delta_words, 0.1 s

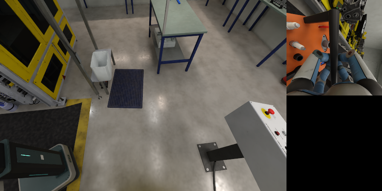R -1553 498 -436, -61 60 -52, -78 -57 26, 0, tips 0 -10 154, 10 0 152, 0 9 155, -10 0 155. Base. Camera 985, -1 85 53, 100 1 0

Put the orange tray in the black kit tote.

R right 2 up 4 away 2 tipaway 0 close 1t500516490i479500485m500471478r530500478 B518501571
